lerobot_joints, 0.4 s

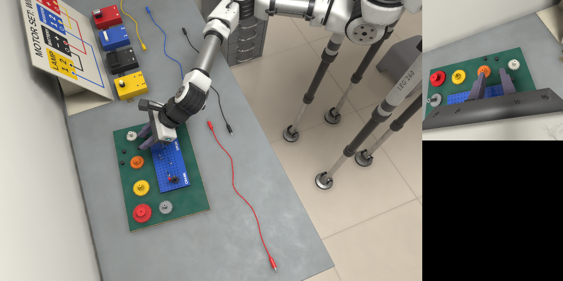R joints 50 88 -94 95 -133 65 68, 930 -57 885, 68 -16 -71, -22 -98 0, 31. Torso joints 606. Base. Camera 938 431 1756, -19 -40 -89, -89 46 -2
{"j1.pos": 49.6, "j2.pos": 87.9, "j3.pos": -94.0, "j4.pos": 94.6, "j5.pos": -133.2, "j6.pos": 65.3, "j7.pos": 68.4, "grip.pos": 28, "t1.pos": 606.0, "forward.pos": 0.0, "left.pos": 0.0, "turn_left.pos": 0.0}

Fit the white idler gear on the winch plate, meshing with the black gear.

{"j1.pos": 55.9, "j2.pos": 86.9, "j3.pos": -94.5, "j4.pos": 89.6, "j5.pos": -126.9, "j6.pos": 53.3, "j7.pos": 52.1, "grip.pos": 28, "t1.pos": 604.4, "forward.pos": -0.2, "left.pos": 0.0, "turn_left.pos": 0.0}
